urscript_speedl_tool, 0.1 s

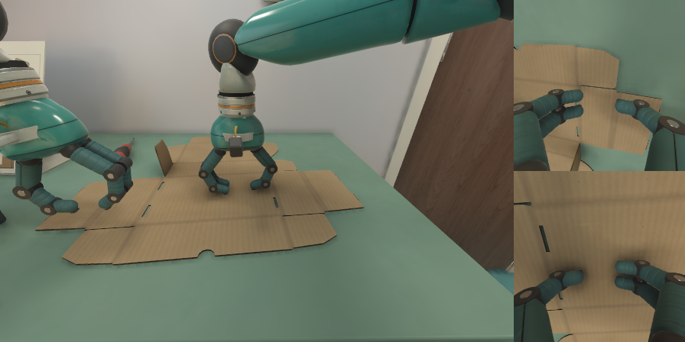R -33 218 334, -1 100 0, -99 -1 -10, 39, tips 0 -29 129, 12 28 130, -12 27 130. L -232 181 232, 19 98 2, -98 19 -10, 40, tips 0 29 129, 12 -28 130, -12 -28 130. Base. Head -7 28. Camera 220, 0 47 88, 100 0 0

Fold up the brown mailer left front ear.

speedl(in_tool([0.000, 0.000, 0.000, 0.00, 0.00, 0.00]), a=5) # right
rq_move(155) # right
set_thumb([0.000, 0.000, 0.000]) # right
set_index([0.000, 0.010, 0.004]) # right
set_middle([0.000, 0.000, 0.000]) # right
speedl(in_tool([0.078, 0.028, 0.069, 0.00, 0.00, 0.00]), a=5) # left
rq_move(174) # left
set_thumb([0.000, 0.000, 0.000]) # left
set_index([0.000, 0.000, 0.000]) # left
set_middle([0.000, 0.000, 0.000]) # left
set_base([0.000, 0.000, 0.00])
set_head([0.00, 0.00])
